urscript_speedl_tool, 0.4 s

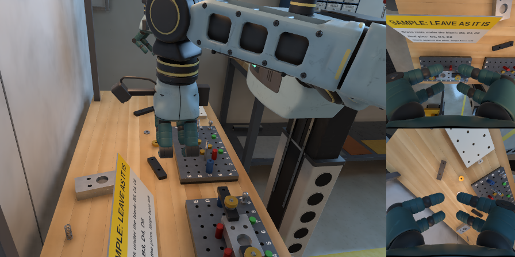R -121 267 963, 0 100 0, 91 0 -42, 17, tips 19 -17 109, 19 17 109, -19 17 109, -19 -17 109. L -11 267 374, 0 100 0, -18 0 98, 21, tips 19 19 109, 19 -19 109, -19 -18 109, -19 19 109. Base. Camera 516, 4 50 87, 100 -9 0

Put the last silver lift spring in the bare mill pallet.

speedl(in_tool([0.002, 0.003, -0.001, 0.00, 0.00, 0.00]), a=5) # right
rq_move(215) # right
set_thumb([0.000, 0.000, 0.000]) # right
set_index([0.000, 0.000, 0.000]) # right
set_middle([0.000, 0.000, 0.000]) # right
set_ring([0.000, 0.000, 0.000]) # right
speedl(in_tool([-0.003, 0.000, -0.001, 0.00, 0.00, 0.00]), a=5) # left
rq_move(207) # left
set_thumb([0.000, 0.000, 0.000]) # left
set_index([0.000, 0.000, 0.000]) # left
set_middle([0.000, 0.000, 0.000]) # left
set_ring([0.000, 0.000, 0.000]) # left
set_base([0.062, -0.003, 0.000])
